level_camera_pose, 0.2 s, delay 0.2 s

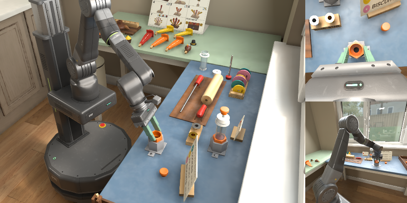R 10 781 871, 43 88 -18, -39 0 -92, 45. Camera 852, 0 58 81, 100 0 0
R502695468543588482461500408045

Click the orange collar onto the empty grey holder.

R502697468543588482461500408035
